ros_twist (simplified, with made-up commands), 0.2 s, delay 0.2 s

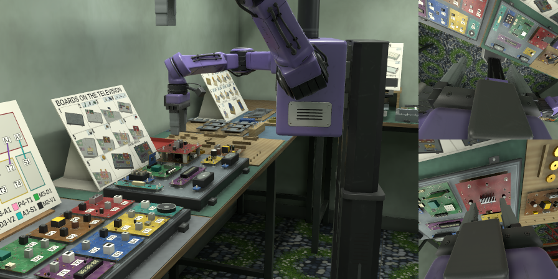R 451 -193 937, 0 -1 -100, -21 -98 1, 51. L 407 196 1287, 0 0 -100, 0 -100 0, 94. Base. Camera 133 1513 1275, 12 -97 -21, -99 -13 1

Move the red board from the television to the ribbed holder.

right_twist: {linear: {x: 0.001, y: 0.000, z: -0.001}, angular: {x: 0.00, y: -0.01, z: 0.04}}
right_gripper: {position: 0.051}
left_twist: {linear: {x: 0.000, y: 0.000, z: 0.000}, angular: {x: 0.00, y: 0.00, z: 0.00}}
left_gripper: {position: 0.094}
cmd_vel: {linear: {x: 0.000, y: 0.000}, angular: {z: 0.00}}
